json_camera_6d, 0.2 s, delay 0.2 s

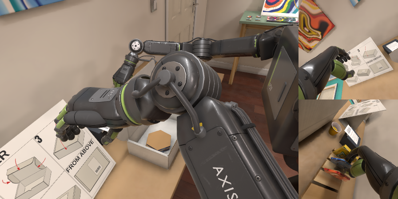R -119 -33 930, -13 74 66, -47 54 -69, 18, tips 15 30 124, 23 64 125, 6 61 124, -10 40 66, -21 39 59. L -107 62 364, -31 68 66, 89 45 -5, 40, tips 15 -19 124, 21 -74 125, 4 -75 126, -12 -75 122, -28 -77 109. Base. Camera 614, -5 -80 -60
{"right": {"position": [-0.119, -0.033, 0.930], "rotation": [0.871, 0.403, -0.281, -0.474, 0.542, -0.693], "gripper": 0.018, "thumb": [0.015, 0.030, 0.124], "index": [0.023, 0.064, 0.125], "middle": [0.006, 0.061, 0.124], "ring": [-0.010, 0.040, 0.066], "little": [-0.021, 0.039, 0.059]}, "left": {"position": [-0.107, 0.062, 0.364], "rotation": [0.336, -0.575, 0.746, 0.890, 0.453, -0.052], "gripper": 0.040, "thumb": [0.015, -0.019, 0.124], "index": [0.021, -0.074, 0.125], "middle": [0.004, -0.075, 0.126], "ring": [-0.012, -0.075, 0.122], "little": [-0.028, -0.077, 0.109]}, "base": [0.000, 0.000, 0.000]}

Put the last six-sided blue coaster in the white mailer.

{"right": {"position": [-0.119, -0.028, 0.931], "rotation": [0.872, 0.400, -0.281, -0.473, 0.545, -0.692], "gripper": 0.012, "thumb": [0.015, 0.034, 0.124], "index": [0.023, 0.060, 0.125], "middle": [0.006, 0.059, 0.125], "ring": [-0.010, 0.040, 0.067], "little": [-0.021, 0.039, 0.059]}, "left": {"position": [-0.107, 0.062, 0.365], "rotation": [0.336, -0.575, 0.746, 0.890, 0.453, -0.052], "gripper": 0.041, "thumb": [0.015, -0.019, 0.125], "index": [0.021, -0.075, 0.126], "middle": [0.004, -0.075, 0.125], "ring": [-0.012, -0.075, 0.122], "little": [-0.027, -0.077, 0.109]}, "base": [0.000, 0.000, 0.000]}
